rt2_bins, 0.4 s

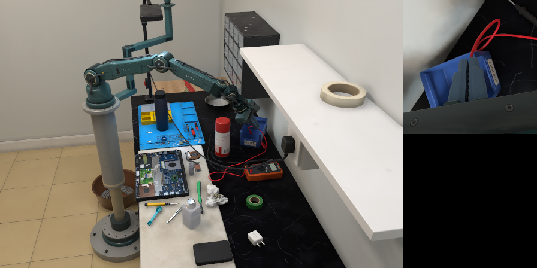R 687 291 133, 34 46 -82, 16 -89 -43, 1. Camera 1359 -1024 994, -51 68 -53, 81 59 -1

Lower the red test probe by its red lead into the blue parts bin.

0 116 141 99 102 129 145 255
